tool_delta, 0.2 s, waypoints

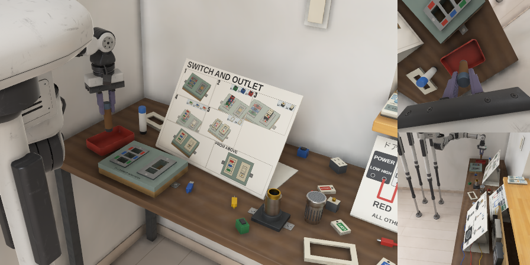R -276 632 1260, 0 100 0, -86 0 -51, 24. Base. Camera 1459, 1 49 87, 100 -2 0

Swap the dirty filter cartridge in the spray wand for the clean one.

R502499511500500500491
